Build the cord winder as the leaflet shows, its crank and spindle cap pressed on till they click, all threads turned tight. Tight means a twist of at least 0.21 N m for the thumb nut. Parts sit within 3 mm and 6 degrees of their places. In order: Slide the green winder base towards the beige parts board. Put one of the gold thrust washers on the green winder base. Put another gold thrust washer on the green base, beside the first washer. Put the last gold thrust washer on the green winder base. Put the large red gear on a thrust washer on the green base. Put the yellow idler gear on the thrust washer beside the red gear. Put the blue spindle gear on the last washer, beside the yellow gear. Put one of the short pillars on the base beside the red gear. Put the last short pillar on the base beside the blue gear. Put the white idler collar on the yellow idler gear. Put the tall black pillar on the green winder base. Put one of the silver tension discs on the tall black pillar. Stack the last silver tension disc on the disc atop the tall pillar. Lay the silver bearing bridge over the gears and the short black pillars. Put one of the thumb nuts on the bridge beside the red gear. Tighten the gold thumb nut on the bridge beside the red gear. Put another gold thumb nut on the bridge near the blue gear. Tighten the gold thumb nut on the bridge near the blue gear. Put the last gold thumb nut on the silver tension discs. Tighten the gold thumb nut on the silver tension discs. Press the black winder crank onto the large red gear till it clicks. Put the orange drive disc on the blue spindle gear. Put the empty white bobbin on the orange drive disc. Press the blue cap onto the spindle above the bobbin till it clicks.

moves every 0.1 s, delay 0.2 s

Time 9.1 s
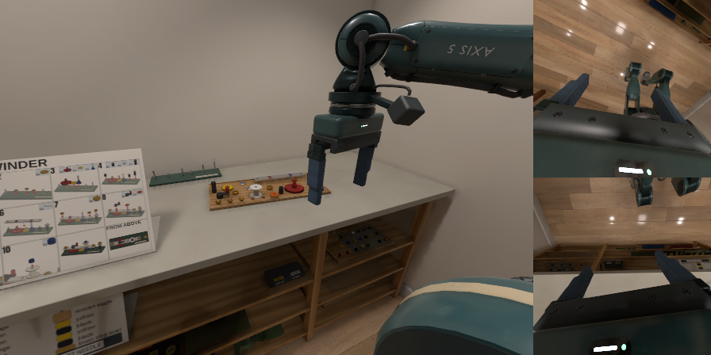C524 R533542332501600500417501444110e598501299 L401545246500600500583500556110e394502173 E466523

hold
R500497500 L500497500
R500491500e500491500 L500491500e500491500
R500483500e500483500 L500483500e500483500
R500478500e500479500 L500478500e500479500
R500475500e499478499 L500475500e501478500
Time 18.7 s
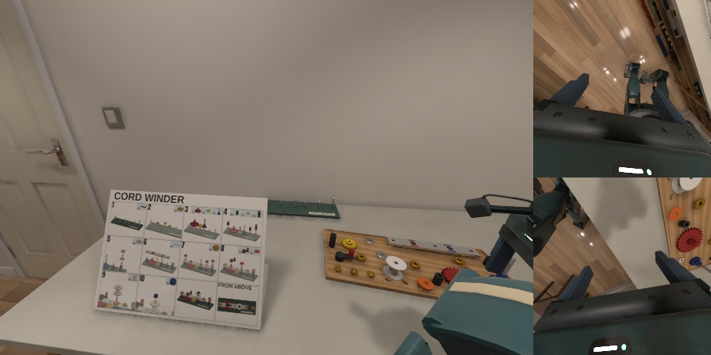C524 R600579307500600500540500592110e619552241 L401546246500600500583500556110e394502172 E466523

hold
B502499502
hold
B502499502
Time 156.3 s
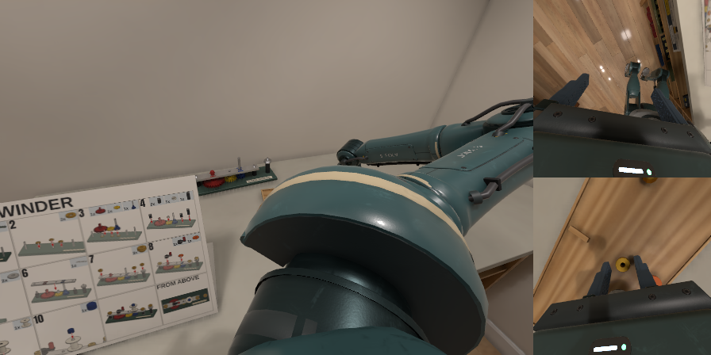C535 R570619387517595526583500444040e589528316 L407542193500600500542500591110e440498126 E434534

R500502500
hold
hold
R500500500
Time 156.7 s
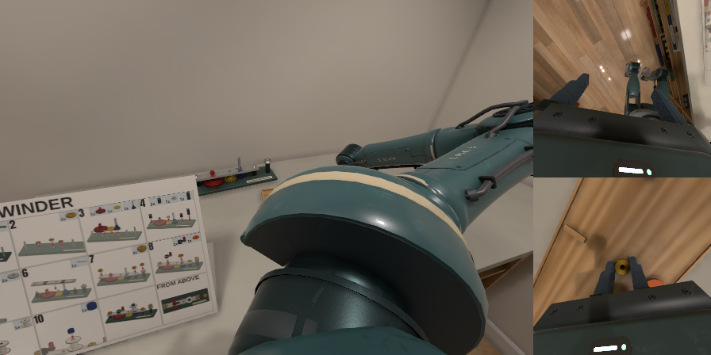C535 R570620387517595526583500444026e589529317 L407542193500600500542500591110e440498126 E434534

R500494500
R500486500
R495478502500498500500
R488473506500495500500
R477471513500490500500e496496506
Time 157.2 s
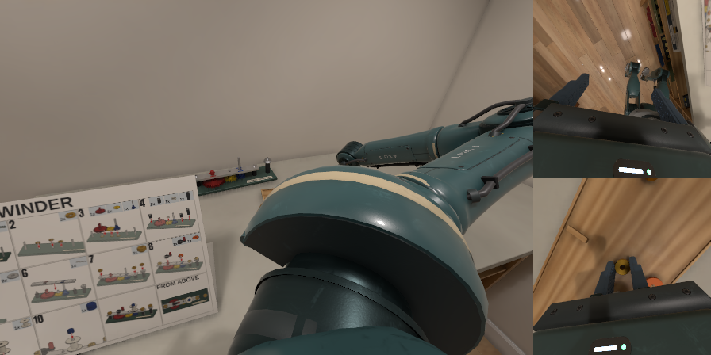C535 R569616387517595526583500445026e589527315 L407542193500600500542500591110e440498126 E434534

R466470519500486500500e493500514
R459471523500483500500e490501520
R456472525500481500500e488502523
R455472525500481500500e486504525
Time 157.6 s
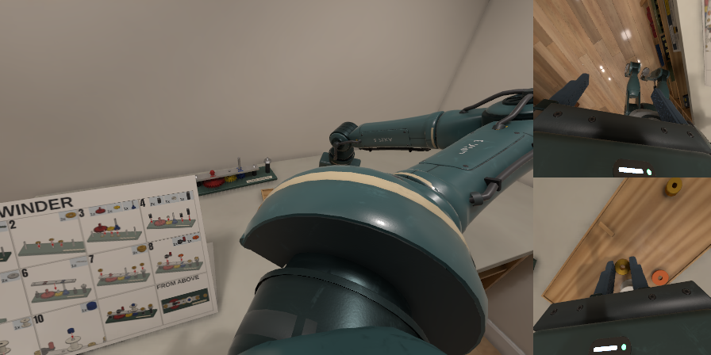C535 R557603394512595528592500460026e586525321 L407542193500600500542500591110e440498126 E434534

R457473524500482500500e485505525
R466478519501486500500e487505520
R475485513501490501500
R487492507500494501500
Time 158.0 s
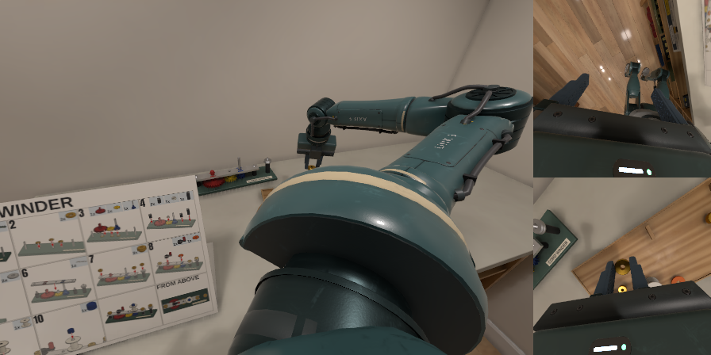C535 R539591405504595530599500487026e580528331 L407542193500600500542500591110e440499126 E434534

R496497503500498500500
hold
hold
B500500501
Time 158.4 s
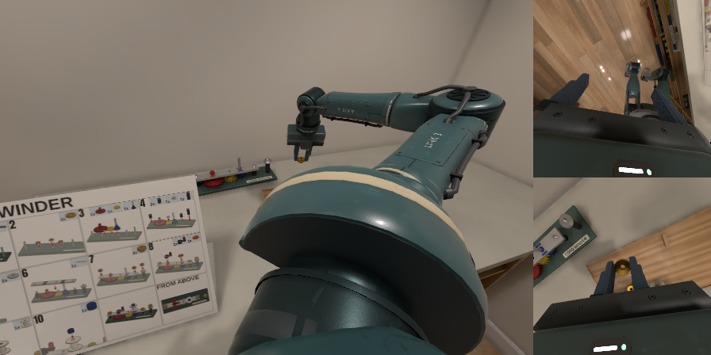C535 R534588408502595531600500494026e578528334 L407542193500600500542500591110e440498126 E434534

B497499509
B492496523
R501500499 B487492539
B483490552
